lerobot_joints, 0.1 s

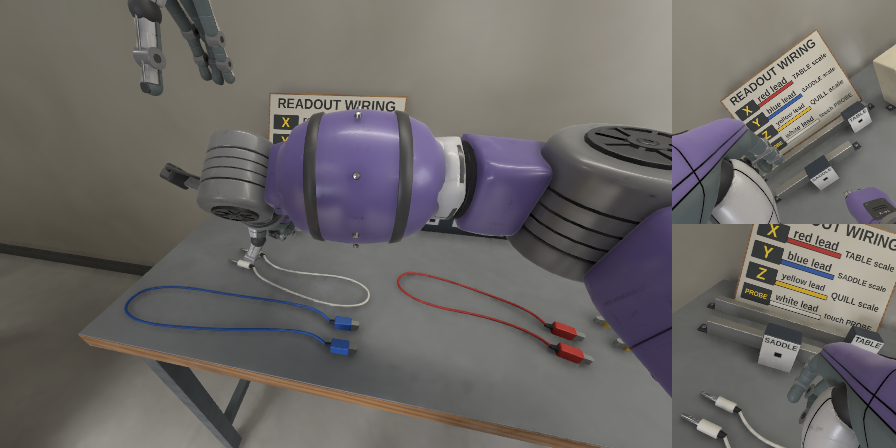R joints 132 -3 -91 92 -122 83 -68, 510 201 101, 4 30 -95, 99 -14 0, 40, tips 15 9 116, 15 85 116, 6 43 75, -10 40 66. L joints 158 54 -72 102 91 -105 48, 479 226 361, 0 0 -100, -100 0 0, 96, tips 15 12 123, 21 -106 124, 4 -106 125, -13 -107 122. Torso joints 302. Base. Camera 205 16 380, 80 15 -58, 19 -98 0
{"right_j1.pos": 132.3, "right_j2.pos": -3.4, "right_j3.pos": -91.4, "right_j4.pos": 92.1, "right_j5.pos": -122.4, "right_j6.pos": 83.0, "right_j7.pos": -67.6, "right_grip.pos": 42, "right_thumb_x.pos": 14.7, "right_thumb_y.pos": 9.0, "right_thumb_z.pos": 115.8, "right_index_x.pos": 15.4, "right_index_y.pos": 84.6, "right_index_z.pos": 116.1, "right_middle_x.pos": 5.7, "right_middle_y.pos": 43.1, "right_middle_z.pos": 74.7, "right_ring_x.pos": -9.8, "right_ring_y.pos": 40.0, "right_ring_z.pos": 65.9, "left_j1.pos": 157.6, "left_j2.pos": 53.7, "left_j3.pos": -71.7, "left_j4.pos": 101.7, "left_j5.pos": 90.9, "left_j6.pos": -105.4, "left_j7.pos": 47.9, "left_grip.pos": 100, "left_thumb_x.pos": 15.0, "left_thumb_y.pos": 12.0, "left_thumb_z.pos": 123.1, "left_index_x.pos": 21.1, "left_index_y.pos": -105.7, "left_index_z.pos": 124.2, "left_middle_x.pos": 4.0, "left_middle_y.pos": -106.2, "left_middle_z.pos": 125.3, "left_ring_x.pos": -12.5, "left_ring_y.pos": -106.9, "left_ring_z.pos": 121.5, "t1.pos": 301.7, "forward.pos": 0.0, "left.pos": 0.0, "turn_left.pos": 0.0}

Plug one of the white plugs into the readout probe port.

{"right_j1.pos": 128.5, "right_j2.pos": -7.1, "right_j3.pos": -93.4, "right_j4.pos": 88.8, "right_j5.pos": -127.1, "right_j6.pos": 80.7, "right_j7.pos": -64.0, "right_grip.pos": 42, "right_thumb_x.pos": 13.9, "right_thumb_y.pos": 8.4, "right_thumb_z.pos": 116.1, "right_index_x.pos": 15.4, "right_index_y.pos": 84.7, "right_index_z.pos": 116.1, "right_middle_x.pos": 6.0, "right_middle_y.pos": 43.3, "right_middle_z.pos": 75.0, "right_ring_x.pos": -9.7, "right_ring_y.pos": 40.0, "right_ring_z.pos": 65.8, "left_j1.pos": 157.8, "left_j2.pos": 53.5, "left_j3.pos": -71.6, "left_j4.pos": 101.6, "left_j5.pos": 91.0, "left_j6.pos": -105.5, "left_j7.pos": 47.9, "left_grip.pos": 100, "left_thumb_x.pos": 15.0, "left_thumb_y.pos": 12.0, "left_thumb_z.pos": 123.1, "left_index_x.pos": 21.1, "left_index_y.pos": -105.7, "left_index_z.pos": 124.2, "left_middle_x.pos": 4.0, "left_middle_y.pos": -106.2, "left_middle_z.pos": 125.3, "left_ring_x.pos": -12.5, "left_ring_y.pos": -106.9, "left_ring_z.pos": 121.5, "t1.pos": 300.7, "forward.pos": -0.2, "left.pos": -0.2, "turn_left.pos": 0.0}
